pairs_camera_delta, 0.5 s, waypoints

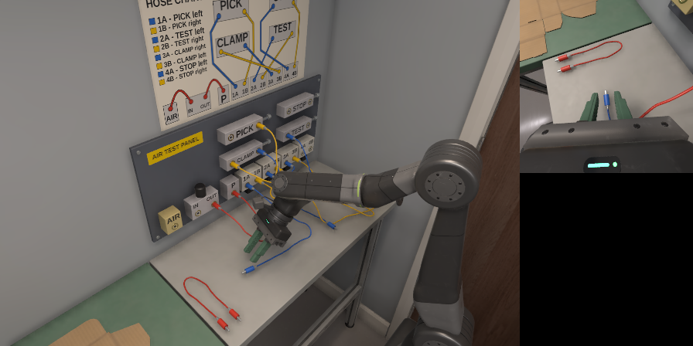R -22 222 971, -56 80 21, -47 -51 72, 29. Base. Camera 804, 0 -82 -57

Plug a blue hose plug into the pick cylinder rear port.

position x=+1 y=+44 z=+30 rotation rx=+0.0 ry=-2.0 rz=-2.7 | base forward=+0 left=+0 turn_left=+0.0
